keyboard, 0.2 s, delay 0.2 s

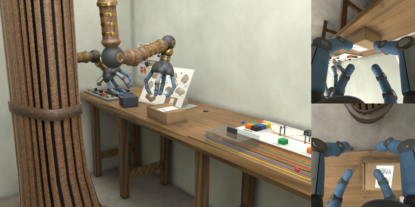R 11 392 1904, -20 97 -13, 22 17 96, 85, tips 0 -52 179, 52 0 179, 0 52 179, -52 0 179. L -191 412 2140, 69 71 -15, -34 50 80, 69, tips 0 45 178, 45 0 179, 0 -44 179, -44 0 179. Base. Camera 594, 0 23 97, 100 1 0

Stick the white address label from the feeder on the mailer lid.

R> a2 s3 x1 L> a2 r1
